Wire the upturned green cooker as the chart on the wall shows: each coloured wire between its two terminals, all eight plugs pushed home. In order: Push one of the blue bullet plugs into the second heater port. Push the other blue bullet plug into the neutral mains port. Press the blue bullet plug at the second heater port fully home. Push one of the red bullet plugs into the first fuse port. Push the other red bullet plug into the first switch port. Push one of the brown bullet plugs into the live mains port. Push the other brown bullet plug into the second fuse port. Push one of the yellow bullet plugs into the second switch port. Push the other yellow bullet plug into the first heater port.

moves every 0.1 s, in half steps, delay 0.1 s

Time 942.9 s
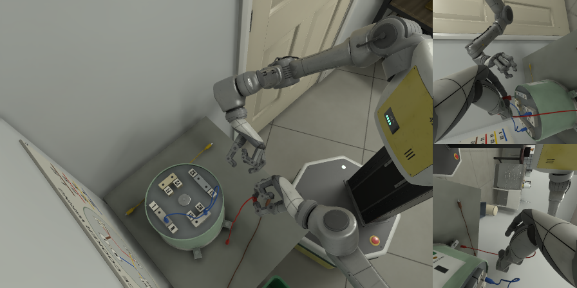C564 R518718332467552422592500461022t515524622i517577624m506547581r490543571e562731433 L522697305420559499501500400000t518462622i519439624m507452571r489455564e600638207

R513512477 L502478501499500502500
R511508476497502501500 L503476503
R509508476 L503474503
R508508477e504514478 L504472501
R509506476497500501500 L502458501
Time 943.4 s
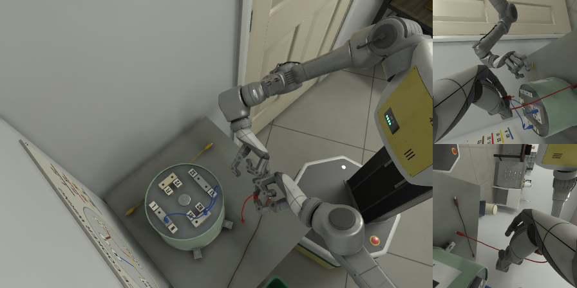C564 R520721325466552421592500460022t515524622i517577624m506547581r490543571e564734428 L523691305419559499501500400000t518462622i519439624m507452571r489455564e602633208

R511508476 L500440500e517442512
R510510478 L501418503
R512510479497502501500 L503404503
R512510483 L504406501
R512510490 L504418501
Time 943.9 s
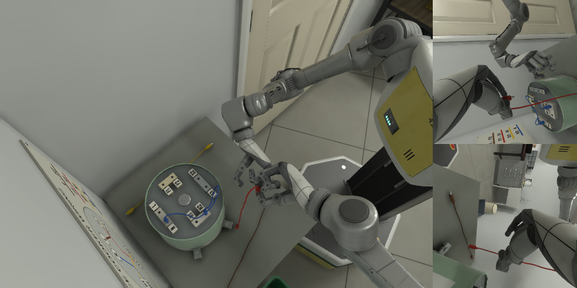C564 R522723319465550421592500460022t515524622i517577624m506547581r490543571e565737424 L522672305419559499501500400000t518462622i519439624m507452571r489455564e610614212

R511508493 L501438503t500498499m500500501
R508506496 L499460502
L500482500t500497499i501504498
L502494501
hold
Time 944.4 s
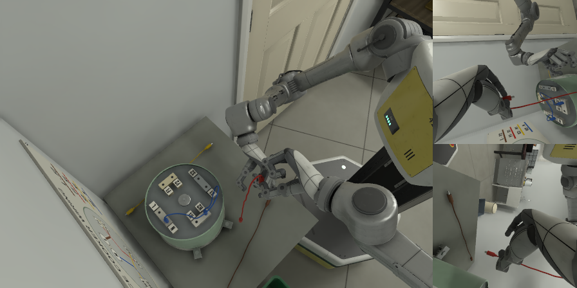C564 R524725318465550421592500460022t515524622i517577624m506547581r490543571e567738424 L522660305419559499501500400001t518462622i519439624m507452572r489455564e615606214

hold
hold
hold
hold
hold
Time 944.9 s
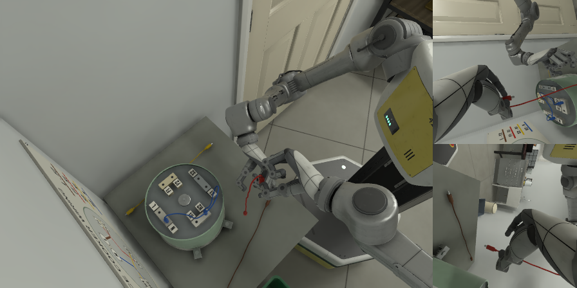C564 R524725318465550421592500460022t515524622i517577624m506547581r490543571e567738424 L523661305419559499501500400001t518462622i519439624m507452572r489455564e615606214

hold
hold
hold
hold
hold
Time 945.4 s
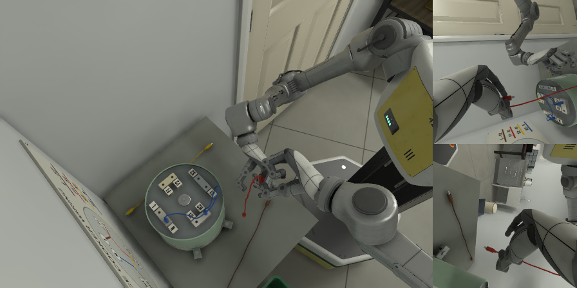C564 R524725318465550421592500460022t515524622i517577624m506547581r490543571e567738424 L523661305419559499501500400001t518462622i519439624m507452572r489455564e615606214

hold
hold
hold
hold
hold
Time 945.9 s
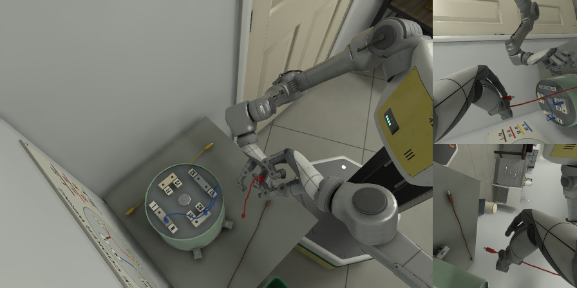C564 R524725318465550421592500460022t515524622i517577624m506547581r490543571e567738424 L523661305419559499501500400001t518462622i519439624m507452572r489455564e615606214

hold
hold
hold
R497508490
R492522476
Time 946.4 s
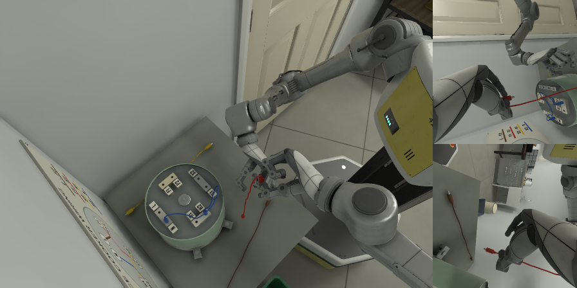C564 R523727316465550421592500460022t515524622i517577624m506547581r490543571e567738423 L523661305419559499501500400001t518462622i519439624m507452572r489455564e615606214

R486534463
R482540455
R483532458499502502500
R487518466499502502500
R493506478
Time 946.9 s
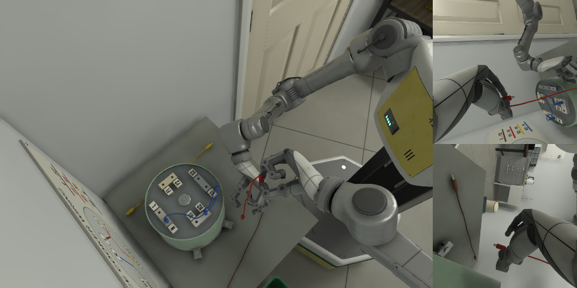C564 R518735305465549420592500460022t515524622i517577624m506547581r490543571e565739415 L522661305419559499501500400001t518462622i519439624m507452572r489455564e615606214

R495502490
R499498496
hold
hold
hold
R496500492t501503500i501496500
